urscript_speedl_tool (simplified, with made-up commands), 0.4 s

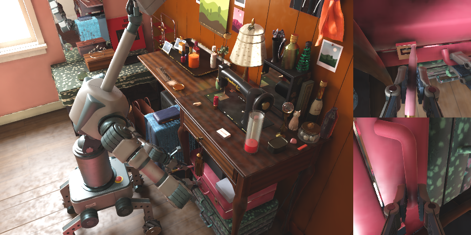R 86 1326 1059, 68 52 51, -49 84 -21, 13. L 10 1262 1142, 73 66 18, 24 0 -97, 12. Base. Camera 1619, -2 62 79, 100 3 0

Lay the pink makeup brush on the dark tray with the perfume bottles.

right: speedl(in_tool([0.000, -0.020, -0.001, 0.00, 0.01, 0.01]), a=5)
right: rq_move(165)
left: speedl(in_tool([-0.056, -0.003, -0.133, -0.01, 0.01, 0.02]), a=5)
left: rq_move(255)
set_base([0.000, 0.000, 0.000])
